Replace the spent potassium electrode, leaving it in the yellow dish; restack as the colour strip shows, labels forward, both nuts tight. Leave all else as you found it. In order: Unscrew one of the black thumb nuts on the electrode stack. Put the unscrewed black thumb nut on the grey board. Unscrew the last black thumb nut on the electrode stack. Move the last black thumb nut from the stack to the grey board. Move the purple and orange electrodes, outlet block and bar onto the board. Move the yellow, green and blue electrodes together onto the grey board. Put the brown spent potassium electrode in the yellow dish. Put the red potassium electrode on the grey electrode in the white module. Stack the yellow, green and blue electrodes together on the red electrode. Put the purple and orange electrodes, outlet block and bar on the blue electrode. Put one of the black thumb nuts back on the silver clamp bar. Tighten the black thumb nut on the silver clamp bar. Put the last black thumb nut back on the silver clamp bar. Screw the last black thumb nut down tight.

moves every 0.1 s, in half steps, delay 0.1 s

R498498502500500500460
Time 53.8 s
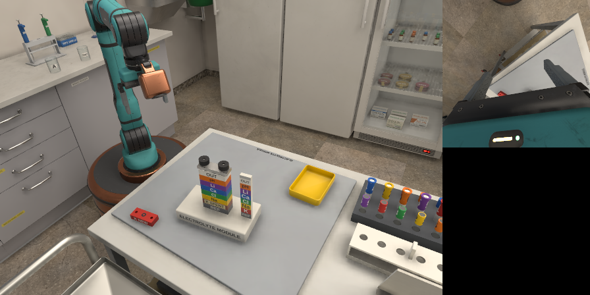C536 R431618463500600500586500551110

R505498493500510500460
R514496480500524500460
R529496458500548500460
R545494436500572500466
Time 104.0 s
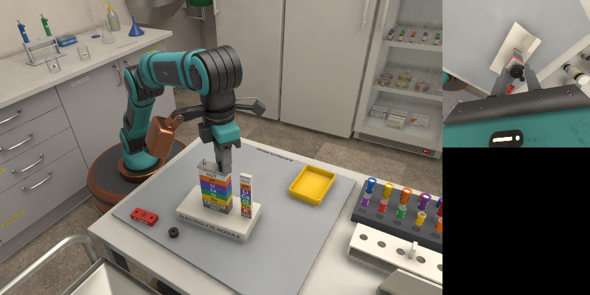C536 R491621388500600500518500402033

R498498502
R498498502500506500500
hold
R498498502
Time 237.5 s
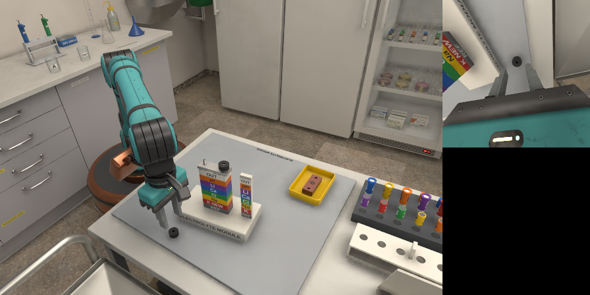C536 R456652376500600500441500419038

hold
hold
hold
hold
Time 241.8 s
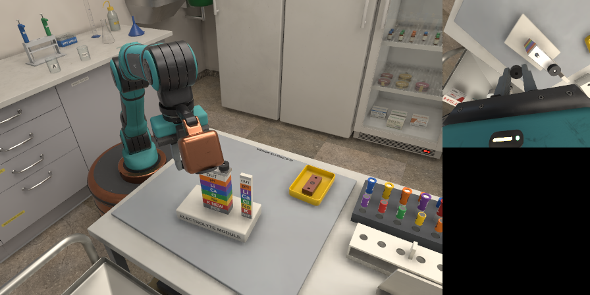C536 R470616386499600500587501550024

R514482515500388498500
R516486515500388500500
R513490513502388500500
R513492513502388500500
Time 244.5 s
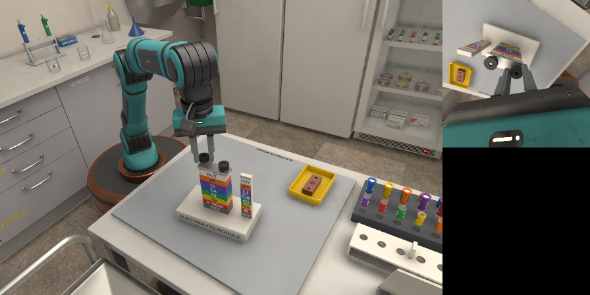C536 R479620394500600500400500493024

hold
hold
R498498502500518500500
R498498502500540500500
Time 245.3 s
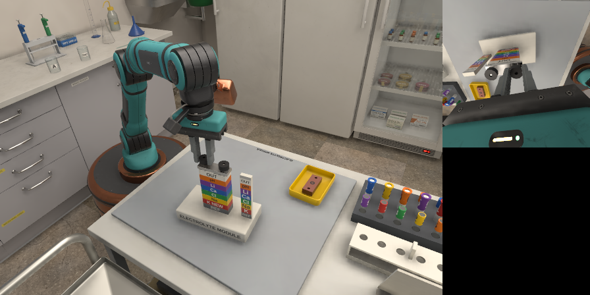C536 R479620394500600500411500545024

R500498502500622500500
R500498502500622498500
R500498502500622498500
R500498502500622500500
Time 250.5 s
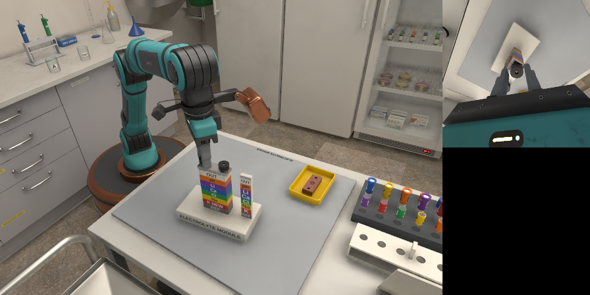C536 R479621394500600500459500591034

R499496504500382500500
R500498502500382500500
R500498500500390500500
R498498502500426502500
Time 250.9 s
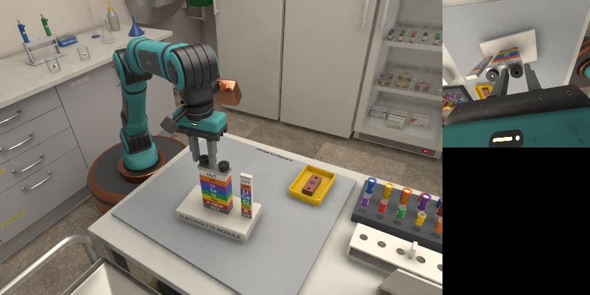C536 R479620394501600500406501535034

hold
R498498502
R498496502500500500500
hold
hold
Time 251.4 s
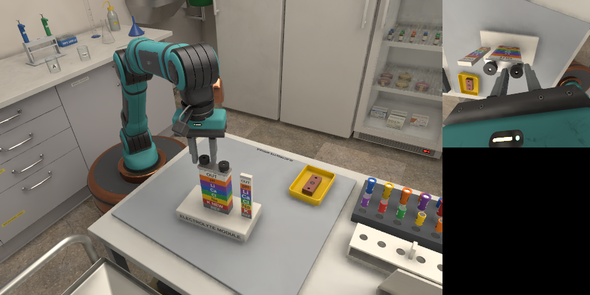C536 R479620394500600500401500513034

R498498502500518500467
R498498502500540500500
R500498502500572500500
R500498502500598500500
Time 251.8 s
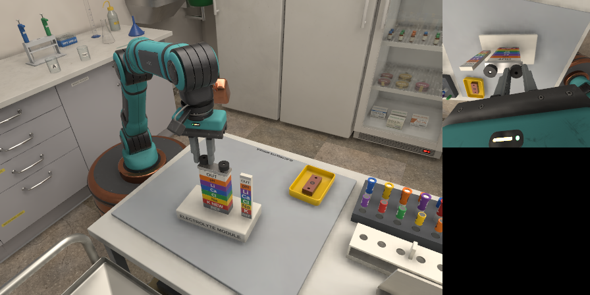C536 R479620394500600500407500536024

R500498502500614500500
R500498502500618500500
R500498500500618500500
R500498500500618500500
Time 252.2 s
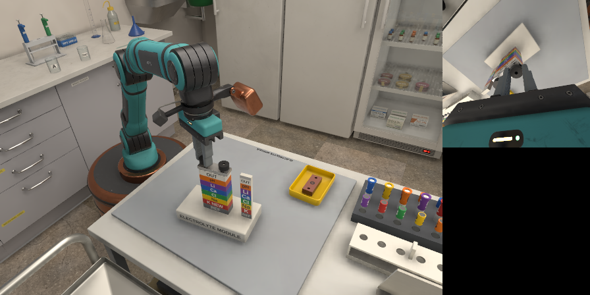C536 R479620394500600500449500586024

R500498500500618500500
R500498502500618500500
R500498502498618500500
R500498502498618500500
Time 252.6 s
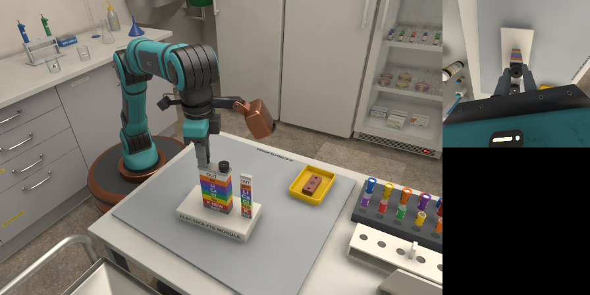C536 R479621394500600501535500594024

R500498500498618500500
R500498500498618500500
R500498500498618500500
R500498500498618500500
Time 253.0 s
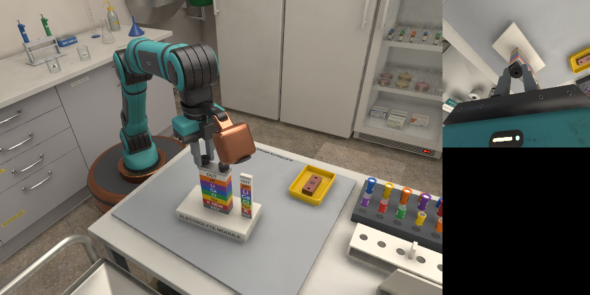C536 R479621394500600501587500550024

R500498500498618500500
R500498500498618500500
R500498500500618500500
R500498500500616502500
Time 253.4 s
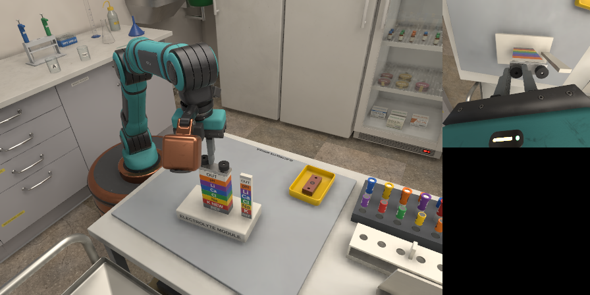C536 R479621394501600500593499464024

R500498500500616502500
R500498500500618502500
R500498500500618502500
R500498500500618502500
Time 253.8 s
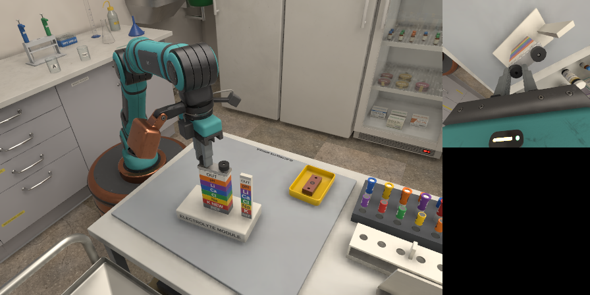C536 R479621394500600500540500408024

R500498500500618500500
R500498500500618500500
R498498500500618500500
R498498500500610500500
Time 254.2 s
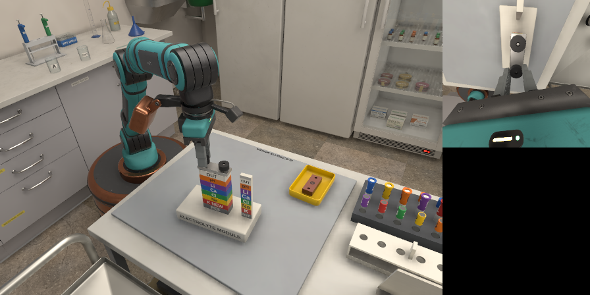C536 R479621394500600500473500404024

R500498502500574500500
R500498502500534500500
hold
hold
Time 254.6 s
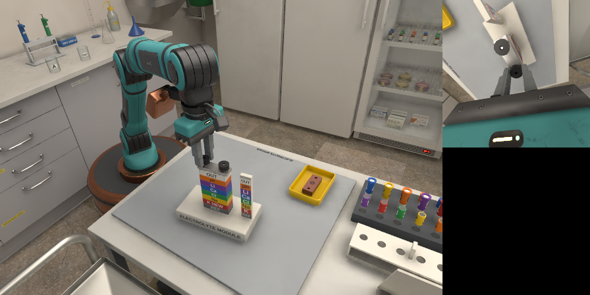C536 R479621394500600500435500424024

hold
R498498500500482500510
R498498500500460500509
R498498502500426500500
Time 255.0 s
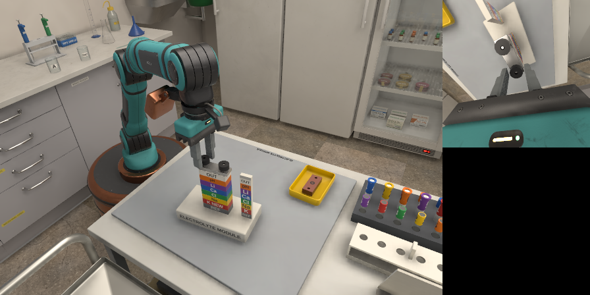C536 R479621394500600500440500420034

R498496502500402500500
R498496502500386500500
R500498502500384500500
R500498502500382500500
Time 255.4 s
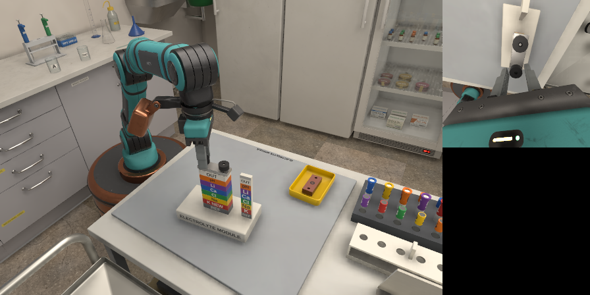C536 R479621394500600500501500400033

R498496502500382500500
R498496502500382500500
R498498502500384498500
R498498502500384498500
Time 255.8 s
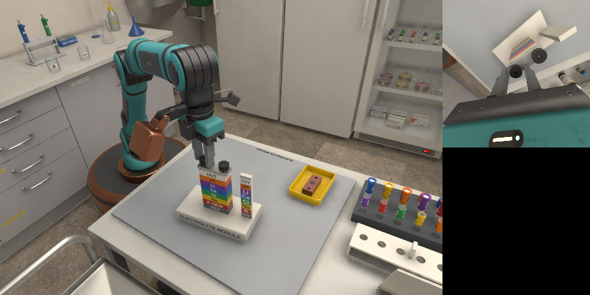C536 R479621394500600501571501430033

R498496502498384498500
R498496502498384498500
R498496502500382500500
R498498502500382500500
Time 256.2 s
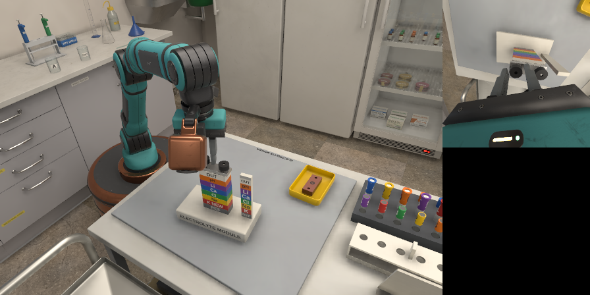C536 R479621394500600500600500500033

R500498502500382500500
R498496502500384498500
R498496502500384498500
R498498500500384500500
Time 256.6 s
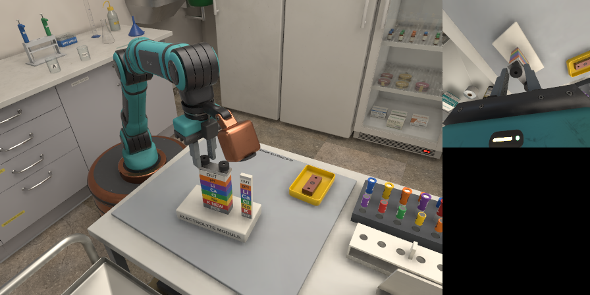C536 R479621394500600500570500571033

R498498502500384500500
R500498502500382500500
R498498502502382500500
R498498502502382500500
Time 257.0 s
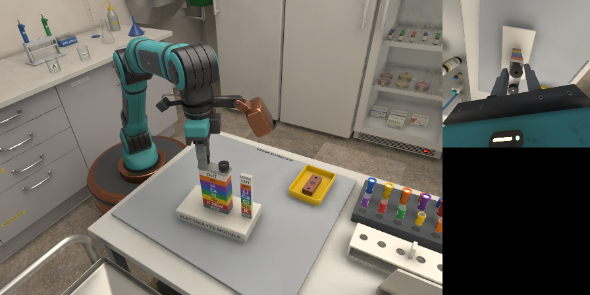C536 R479621394500600499499501600033

R498498500502384500500
R498496502500384500500
R498496502500384500500
R500498502500384500500
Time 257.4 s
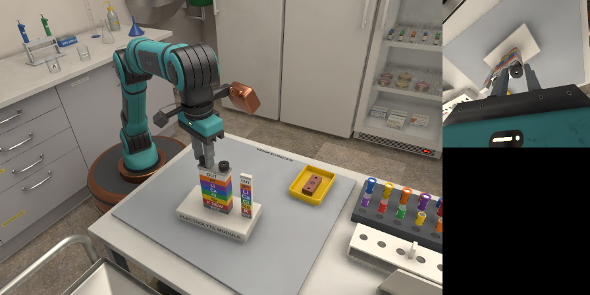C536 R479621394500600500429500570033

R500498500500390500500
R500498502500426500500
hold
R498498502500494502500
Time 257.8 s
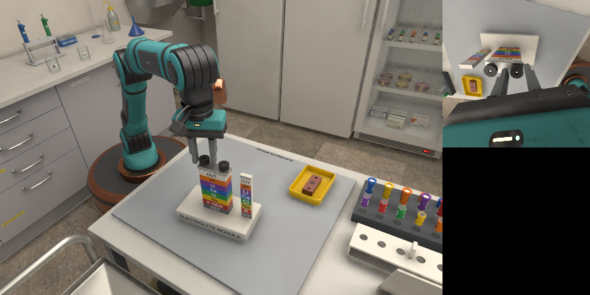C536 R479621394501600500401501517033

hold
hold
R498496502500518500467
R498496502500540500500
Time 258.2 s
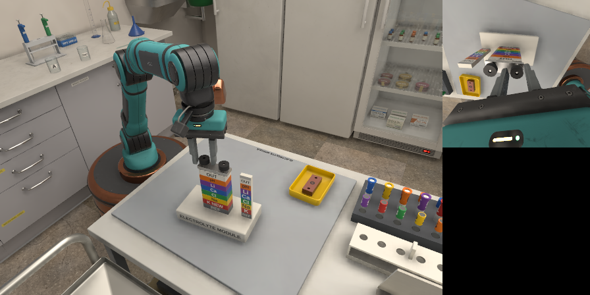C536 R479621394500600500401500517033

R498496502500572500500
R500496502500598498500
R500496502500612498500
R500498502500618500500
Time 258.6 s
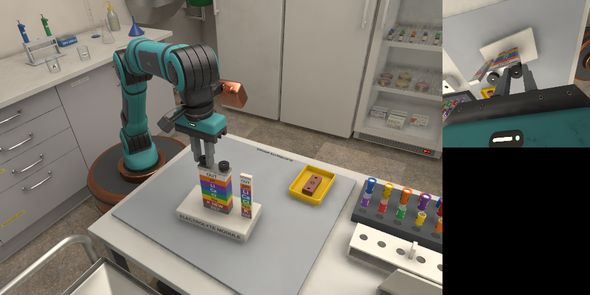C536 R479621394500600500428500570025

R500498502498618500500
R500498502498618500500
R500498502498616500500
R500498502498616500500
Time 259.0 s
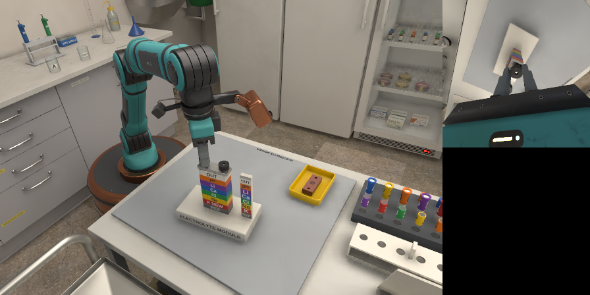C536 R479621394500600500489500599025

R500498500498618500500
R500498500498618500500
R500498500498618500500
R500498500498616500500
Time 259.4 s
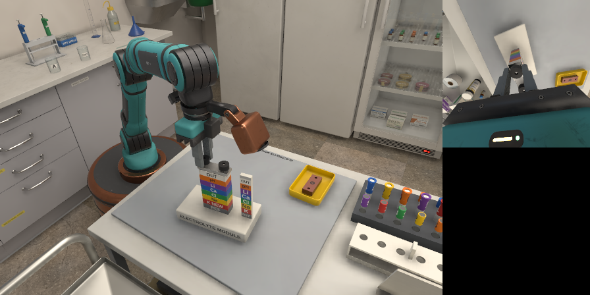C536 R479621394500600501563499578025

R500498500498616500500
R500498500498618500500
R500498500498618502500
R500498500498618502500
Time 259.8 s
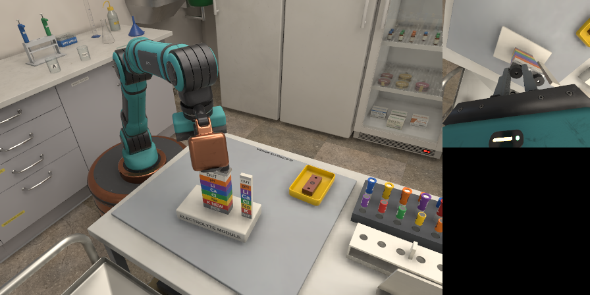C536 R479621394501600500600499501025

R500498500498616502500
R500498500500616502500
R500498500500618502500
R498498500500618502500
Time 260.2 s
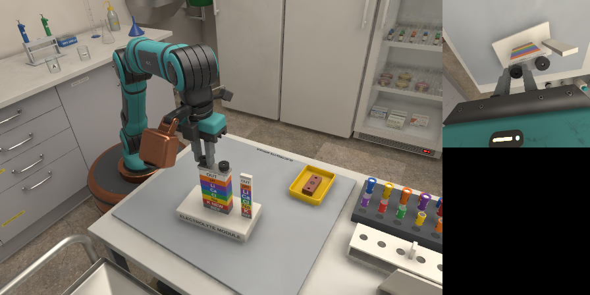C536 R479621394501600500572499430025

R498498500500618502500
R498498500500616502500
R498498500500616502500
R498498500502618502500
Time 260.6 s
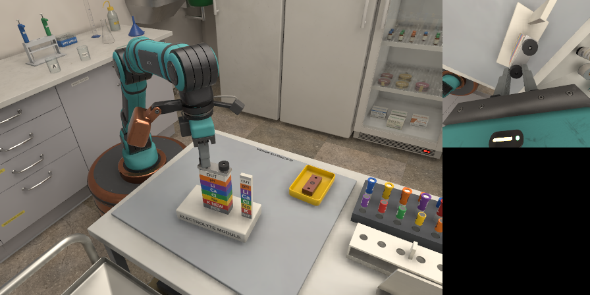C536 R479621394500600499512499401025

R498498500502618500500
R498498500502610500500
R498498502502574500500
hold
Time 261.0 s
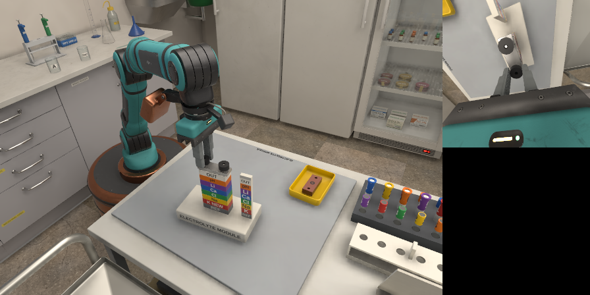C536 R479621394500600499438500422025

R498498502
hold
hold
R498498502502482500510
R498498502502462500508
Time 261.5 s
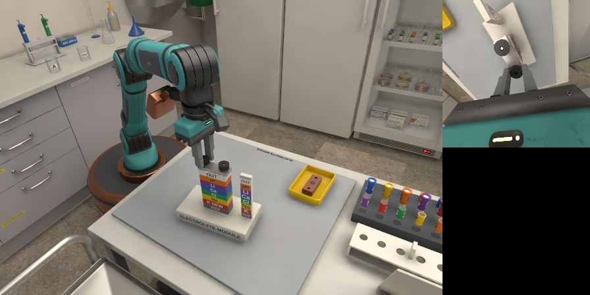C536 R479621394500600500436499423026

R498498502502428500500
R498496502500402500500
R498496502500386500500
R498496502500382498500
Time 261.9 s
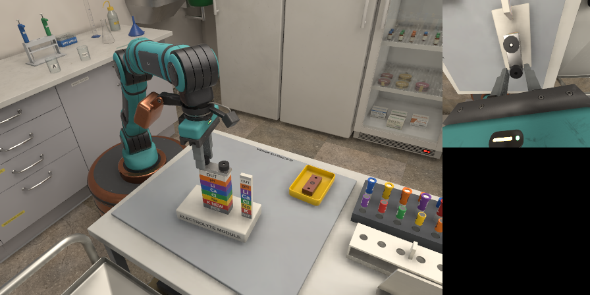C536 R479621394500600500472500404033

R500498502500382498500
R498498502498382500500
R498498502498382500500
R498496502500382500500
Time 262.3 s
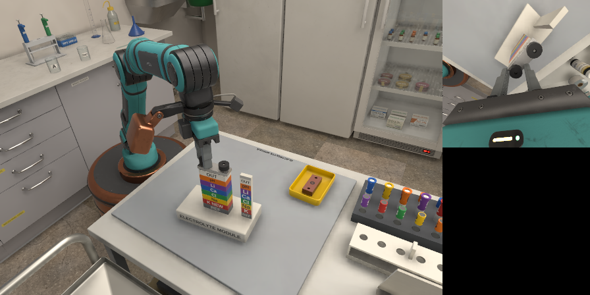C536 R479621394500600500548500413033

R498496502500384500500
R500498502500384498500
R498496502500382498500
R498496502500382498500
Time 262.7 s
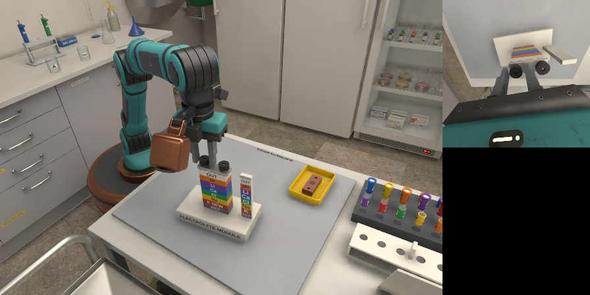C536 R479621394500600500596501472033

R498498500500382500500
R498498502500382500500
R498498502500382498500
R498496502500382498500
